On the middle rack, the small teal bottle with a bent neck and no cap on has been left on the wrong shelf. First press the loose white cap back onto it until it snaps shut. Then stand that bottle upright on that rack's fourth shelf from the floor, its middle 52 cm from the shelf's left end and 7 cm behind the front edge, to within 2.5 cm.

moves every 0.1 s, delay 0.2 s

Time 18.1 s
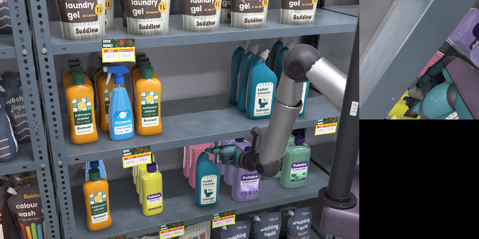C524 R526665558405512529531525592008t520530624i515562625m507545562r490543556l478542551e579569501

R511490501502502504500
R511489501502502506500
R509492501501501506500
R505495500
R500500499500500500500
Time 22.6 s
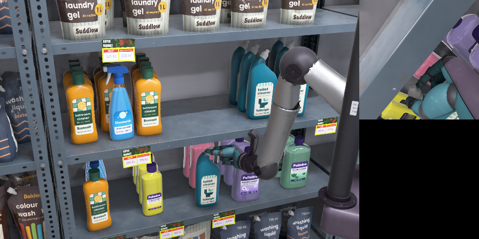C524 R526666558406515532534518592008t521530624i515561625m507545562r490543556l478542551e576570499

R511487502498500502500
R513487502500501507500t501537482
R514487502501502511500
R511490501502502510500
R507494500501501506500
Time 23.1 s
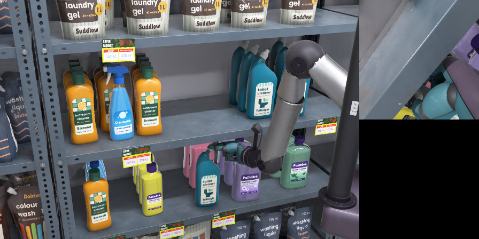C524 R529661559406514532535521591008t522530624i515561625m507545562r490543556l478542551e580566499

R500500499500499499500
R495505498499498494500
R491507498499498490500
R489508497498498489500
R491508498498499491500e496499491
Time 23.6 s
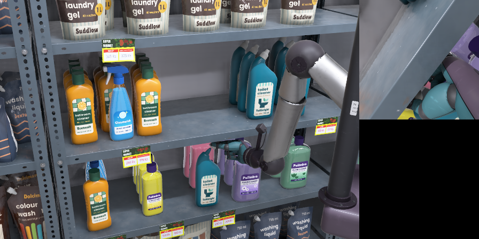C524 R530661559406511532534521592008t522530624i515561625m507545562r490543556l478542551e580567501

R493508498499499494500
R495507498
R496507498
hold
hold
